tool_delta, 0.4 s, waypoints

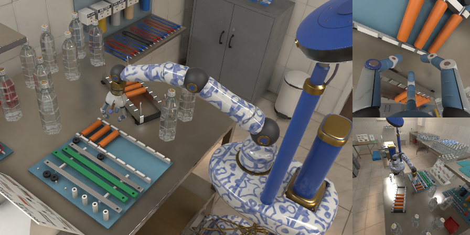R -180 1104 1247, -11 99 10, -77 -15 62, 45, tips 0 -30 146, 27 16 146, -27 15 147. Base. Camera 1200, 6 66 75, 100 -9 0

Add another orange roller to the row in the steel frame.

R576465521506503492499t500500500i500500500m500500500 B500500500
